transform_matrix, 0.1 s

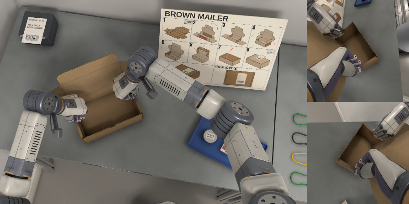R 570 -37 85, 4 -23 -97, -11 96 -24, 0, tips 11 36 125, 20 41 122, 5 46 122, -12 48 122, -27 49 109. L 545 176 87, -2 23 -97, -12 97 23, 0, tips 13 -38 125, 21 -45 122, 4 -46 123, -12 -51 122, -28 -53 109. Camera 129 4 1245, 32 -9 -94, -29 -96 -1
right matrix: -0.993 -0.112 0.040 0.570 -0.118 0.965 -0.234 -0.037 -0.012 -0.237 -0.971 0.085; gripper: 0.000; thumb: 0.011 0.036 0.125; index: 0.020 0.041 0.122; middle: 0.005 0.046 0.122; ring: -0.012 0.048 0.122; little: -0.027 0.049 0.109
left matrix: -0.993 -0.118 -0.017 0.545 -0.119 0.966 0.229 0.176 -0.010 0.229 -0.973 0.087; gripper: 0.000; thumb: 0.013 -0.038 0.125; index: 0.021 -0.045 0.122; middle: 0.004 -0.046 0.123; ring: -0.012 -0.051 0.122; little: -0.028 -0.053 0.109

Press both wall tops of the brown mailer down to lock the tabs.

right matrix: -0.993 -0.111 0.025 0.573 -0.114 0.963 -0.243 -0.045 0.003 -0.244 -0.970 0.066; thumb: 0.015 0.048 0.122; index: 0.020 0.044 0.124; middle: 0.005 0.049 0.124; ring: -0.013 0.047 0.122
left matrix: -0.993 -0.115 -0.031 0.547 -0.120 0.964 0.236 0.178 0.003 0.238 -0.971 0.066; thumb: 0.015 -0.045 0.123; index: 0.022 -0.050 0.125; middle: 0.004 -0.050 0.124; ring: -0.012 -0.052 0.122
